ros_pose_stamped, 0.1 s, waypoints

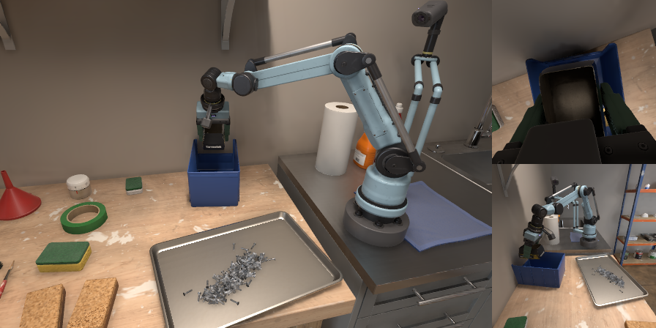R 524 4 167, 21 -29 -93, -81 -58 0, 71. Camera -12 715 545, 44 -76 -48, -86 -51 3
pose: {position: {x: 0.5235, y: 0.0041, z: 0.1665}, orientation: {x: 0.874, y: -0.450, z: 0.163, w: 0.083}}
gripper: {position: 0.0712}

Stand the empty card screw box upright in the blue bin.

pose: {position: {x: 0.5253, y: 0.0028, z: 0.1436}, orientation: {x: 0.875, y: -0.450, z: 0.159, w: 0.083}}
gripper: {position: 0.0687}
